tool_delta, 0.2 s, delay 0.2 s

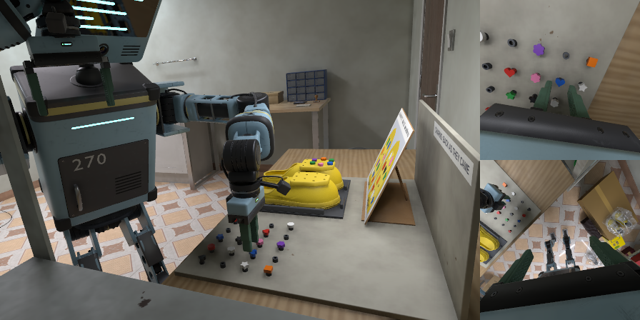R -317 32 608, 0 100 0, -78 0 -62, 110. L -13 384 647, 0 100 -1, -39 -1 -92, 32. Base. Camera 440, -3 28 96, 100 10 0

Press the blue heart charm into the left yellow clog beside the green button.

R500500500 L501500518 B500500500
